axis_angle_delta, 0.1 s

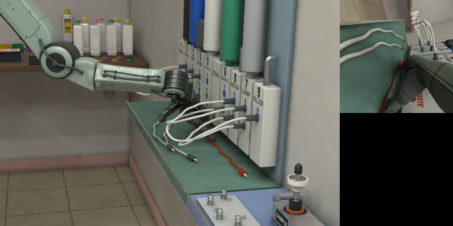R 764 -101 18, 64 -2 -76, 5 100 2, 82, tips 19 -13 147, 19 125 148, 8 52 89, -13 48 79. Camera 159 -1747 552, 27 93 -26, 96 -28 2

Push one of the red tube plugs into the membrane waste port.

position: -2.7 -0.1 -0.2; rotation: 0.04 1.00 0.01 6.2; gripper: 8.2; thumb: 0.1 0.0 0.0; index: 0.0 0.1 0.0; middle: 0.0 0.1 0.1; ring: 0.0 0.0 0.0
